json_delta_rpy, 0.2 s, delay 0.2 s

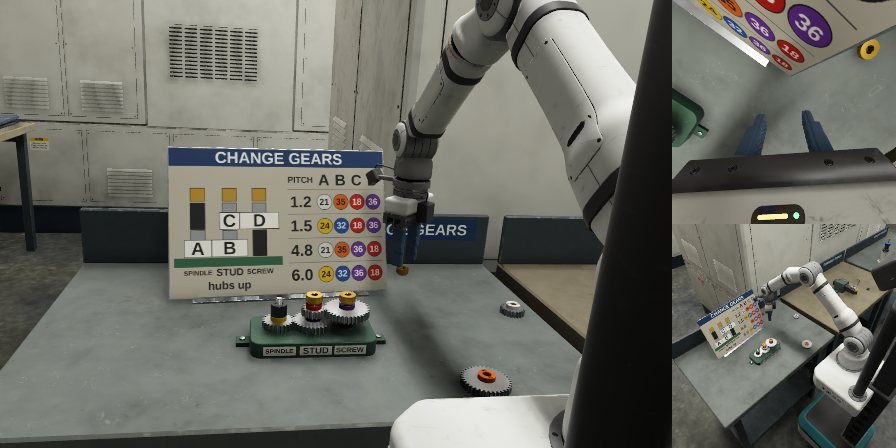R 675 55 951, -1 0 -100, 72 -70 -1, 44. Base. Camera -316 355 1306, 95 -16 -28, -15 -99 6

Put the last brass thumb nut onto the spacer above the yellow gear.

{"arm": {"position": {"x": 24.6, "y": -10.9, "z": -1.4}, "rotation": {"roll": 0.0, "pitch": -0.5, "yaw": 21.8}}}
